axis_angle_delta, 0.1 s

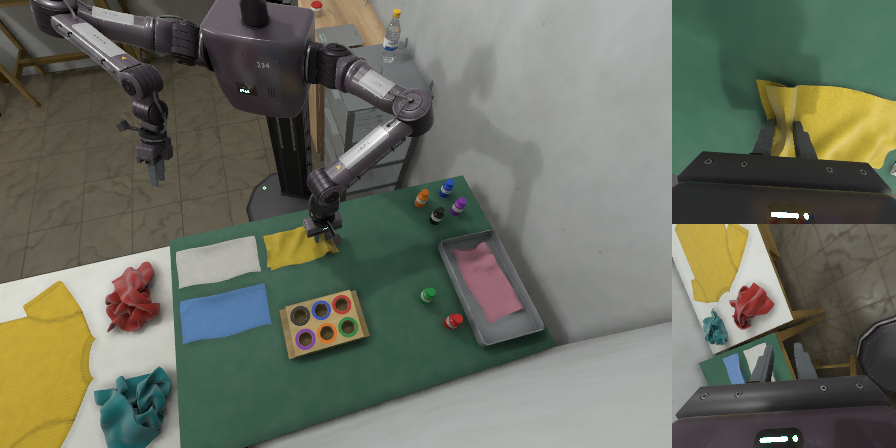R 433 -245 160, 49 -9 -87, -87 -11 -48, 28. L 457 263 15, 2 -3 -100, 52 -85 4, 26. Base. Camera 911 362 996, -46 -6 -89, -18 98 3

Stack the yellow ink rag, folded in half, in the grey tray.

right position: 0.0 0.0 0.0
left position: 0.1 -0.2 -0.2; rotation: -0.85 -0.53 0.00 0.5; gripper: 2.0
base: 0.0 0.0 0.0
